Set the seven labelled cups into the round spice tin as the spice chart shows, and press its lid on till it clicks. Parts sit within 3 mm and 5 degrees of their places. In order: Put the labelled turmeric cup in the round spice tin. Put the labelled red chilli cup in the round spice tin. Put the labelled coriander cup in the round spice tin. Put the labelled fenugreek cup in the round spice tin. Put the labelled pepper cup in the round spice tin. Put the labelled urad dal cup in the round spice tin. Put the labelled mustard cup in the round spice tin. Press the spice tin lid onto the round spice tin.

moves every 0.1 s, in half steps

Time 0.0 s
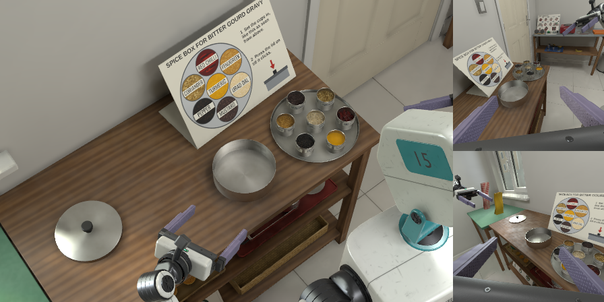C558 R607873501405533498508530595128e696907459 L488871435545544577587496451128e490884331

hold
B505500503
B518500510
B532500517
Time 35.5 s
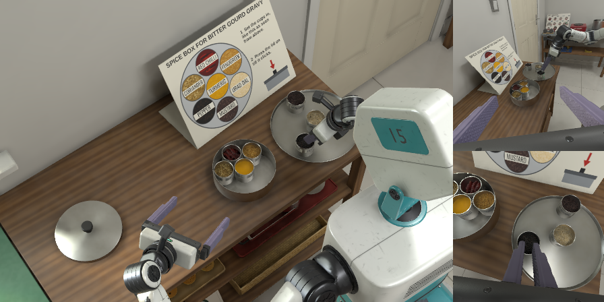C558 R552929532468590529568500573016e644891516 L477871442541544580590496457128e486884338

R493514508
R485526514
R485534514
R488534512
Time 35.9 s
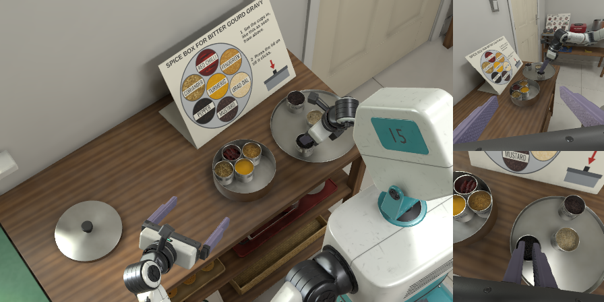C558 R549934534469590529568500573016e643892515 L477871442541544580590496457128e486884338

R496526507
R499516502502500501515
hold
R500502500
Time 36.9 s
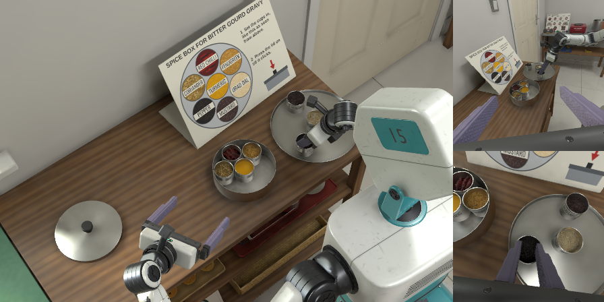C558 R549938535468590530568500573029e643894514 L477871442541544580590496457128e486884338

R497476498500496500500
R493458496500492500500
R486444489500490500500
R467432478500488500500
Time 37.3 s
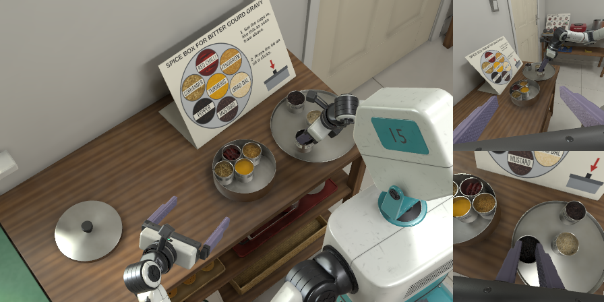C558 R547929534467590528565500576029e641891516 L477871442541544580590496457128e486884338

R450432463500484500500
R434450454500484500500
R424472448500484500500
R418488442500484500500
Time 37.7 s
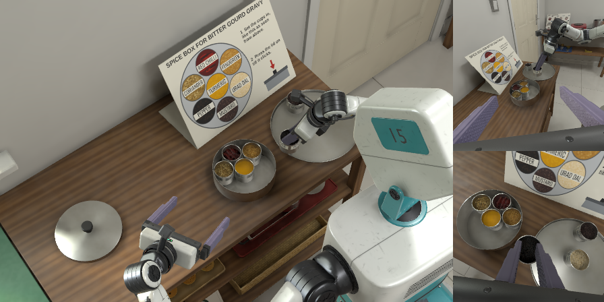C558 R536919526464590524556500583029e627886518 L477871442541544580590496457128e486884338

R416496441500484500500
R416500441500484500500
R416500441500484500500
R415500440499484502500
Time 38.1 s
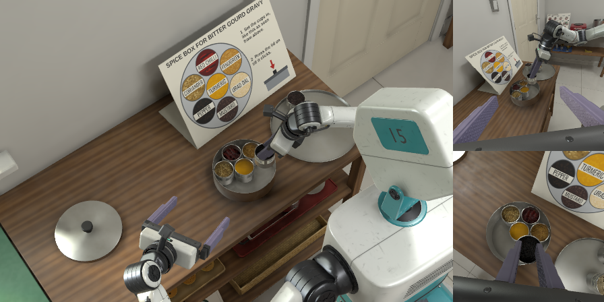C558 R515918512462591519545500590029e609884513 L477871442541545580590496457128e486884338

R418502442501484503500
R431508452502486501500
R445512463500488500500
R463514476499492502500
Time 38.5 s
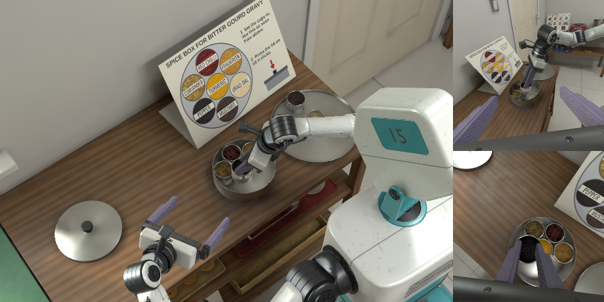C558 R501920502461591516536499593029e596881507 L477871442541544580590496457128e486884338

R479514485501494503500
R492508493
hold
R500500500
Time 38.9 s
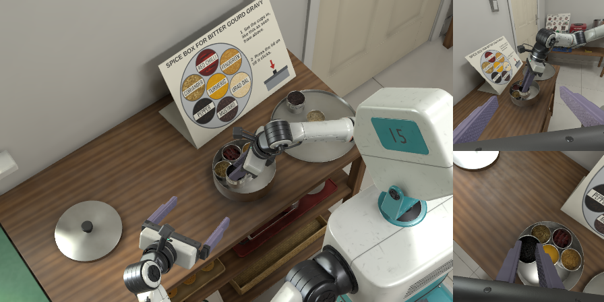C558 R497922499459590514532499595029e595882506 L477871442541544580590496457128e486884338

hold
hold
R500506500e500510496
R501512498
R501522498
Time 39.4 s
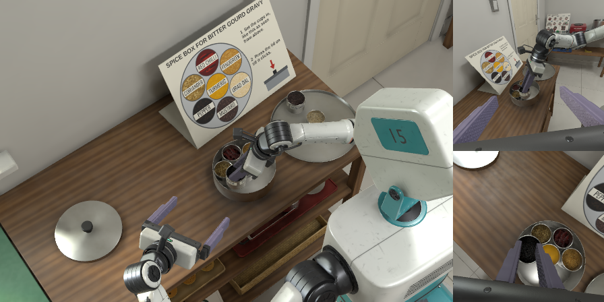C558 R497923499459590514532500595029e595883505 L477871442541544580590496457128e486884338

R502528501
R502538501
R500542500
R500540500
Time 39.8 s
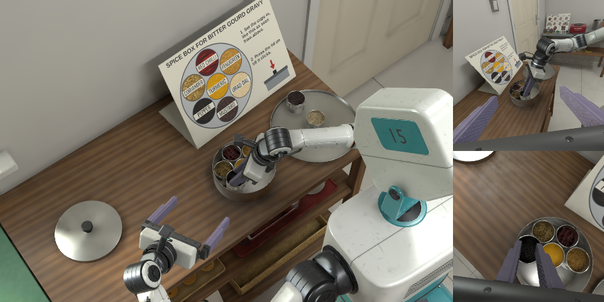C558 R497931499459590514532500595029e596887504 L477871442541544580590496457128e486884338

R500534500
R500524500
R500514500
R500506500
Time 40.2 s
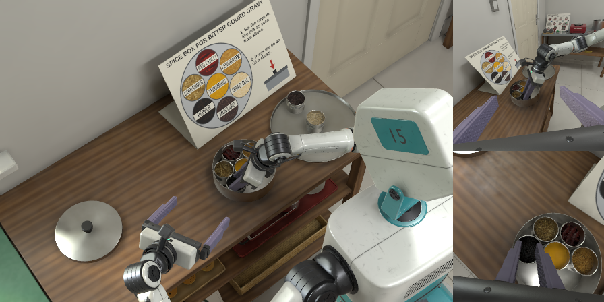C558 R497937499459590514532500595029e597889503 L477871442541544580590496457128e486884338

hold
hold
R500498500498502499495
hold
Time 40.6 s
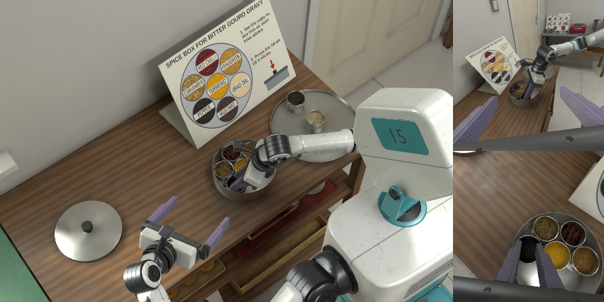C558 R497937499460590514533500594029e597889503 L477871442541544580590496457128e486884338

R500498500500500500500
hold
hold
hold
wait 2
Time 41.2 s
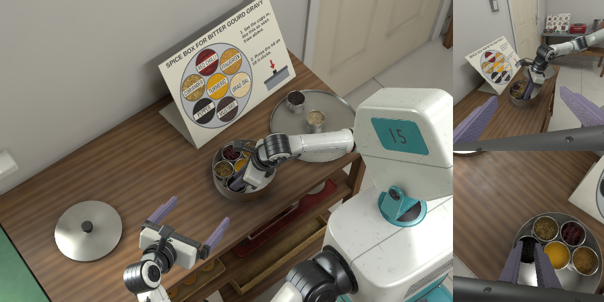C558 R497937499460590514533500594024e597889503 L477871442541544580590496457128e486884338

R500488500500500500492
R502474501
R509456508500506500500
R523448520500512500500
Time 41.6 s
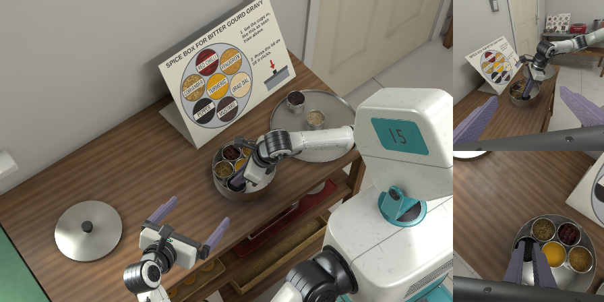C558 R498932499460590515535500594016e597887504 L477871442541544580590496457128e486884338

R546450541500516500500
R566460558500518500500
R579478567498520499500
R581492571498520499500e567512528
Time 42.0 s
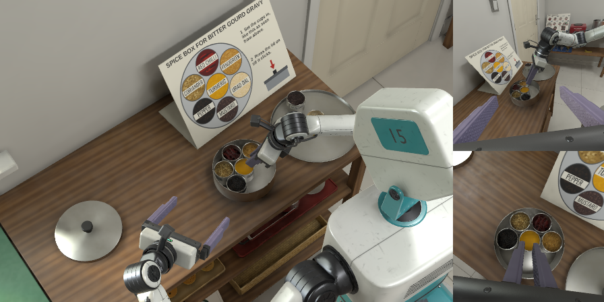C558 R511923511462590520547500588016e607885512 L477871442541544580590496457128e486884338

R583500572500520500500
R583502572501520498500
R583502572499522497500
R583502572498522499500
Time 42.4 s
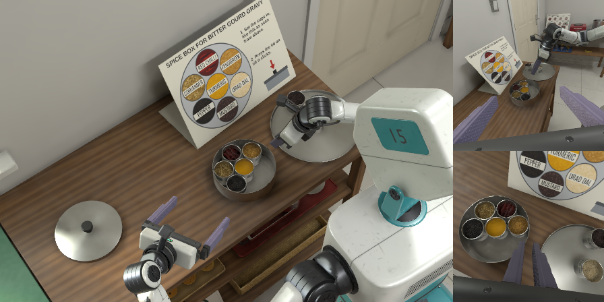C558 R529923526465590525560500580016e622887517 L477871442541544580590496457128e486884338

R584502571500520500500
R584504571501520498500
R584508571499520497500
R580512568498520499500
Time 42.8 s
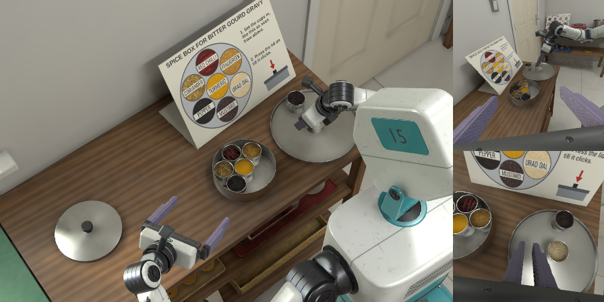C558 R547924542470591530571500570016e639887519 L477871442541544580590496457128e486884338

R569516560500518500500
R554520546501514498500
R534522529501510498500
R520518517501506498500
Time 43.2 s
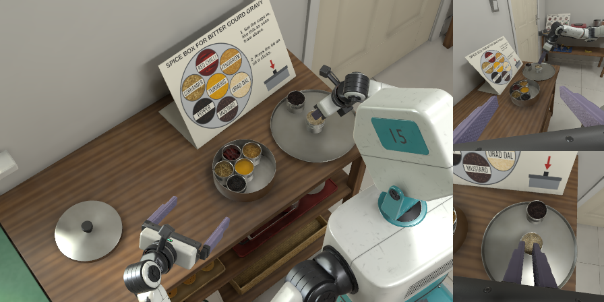C558 R559927552473591533578500563016e648887518 L477871442541544580590496457128e486884338

R509512508500504500500
hold
hold
hold
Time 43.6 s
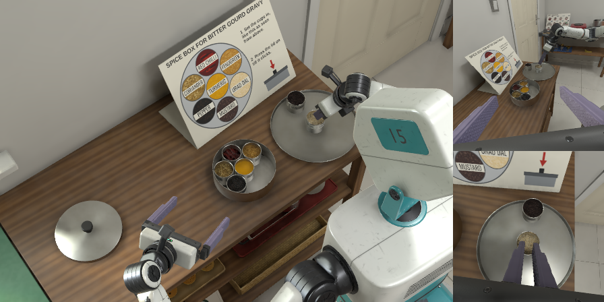C558 R560929553474591533580501561016e649887518 L477871442541544580590496457128e486884338

R491510507
R486524515501498498500
R486532515
R489532510
